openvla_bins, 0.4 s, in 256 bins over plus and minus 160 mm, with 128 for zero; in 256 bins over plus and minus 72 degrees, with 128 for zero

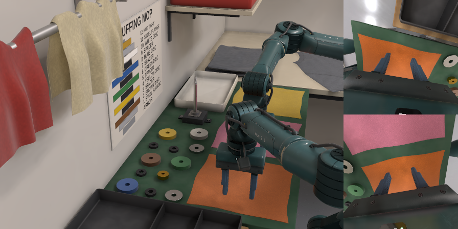R 221 106 1249, 0 90 45, 95 13 -27, 55. L 165 189 1086, 2 90 44, -95 -12 28, 55. Base. Camera 700, -1 -90 -44

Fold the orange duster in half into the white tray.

129 137 132 128 128 128 128 129 136 132 128 128 128 128 128 128 128
